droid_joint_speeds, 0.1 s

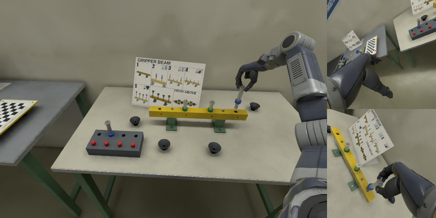R joints 56 85 -41 39 69 -84 -35, 590 -541 262, 0 1 -100, 98 18 0, 18, tips 16 28 124, 24 61 126, 6 61 125, -10 43 56, -22 41 51. L joints 99 84 -39 103 94 -104 3, 327 453 351, 0 0 -100, -100 0 0, 96, tips 15 12 123, 21 -106 124, 4 -106 125, -13 -107 122, -28 -104 102. Torso joints 573. Base. Head -17 39. Camera 115 -25 626, 74 -23 -63, -29 -96 0

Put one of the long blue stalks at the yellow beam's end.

[-0.03, -0.04, 0.02, -0.26, -0.02, 0.13, -0.21, 0.97, 0.000, 0.000, 0.000, 0.000, 0.000, 0.000, 0.000, 0.000, 0.000, 0.000, 0.000, 0.000, 0.000, 0.000, 0.000, 0.00, 0.00, 0.00, 0.00, 0.00, 0.00, 0.00, 0.00, 0.000, 0.000, 0.000, 0.000, 0.000, 0.000, 0.000, 0.000, 0.000, 0.000, 0.000, 0.000, 0.000, 0.000, 0.000, 0.001, 0.000, 0.000, 0.00, 0.00, 0.00]
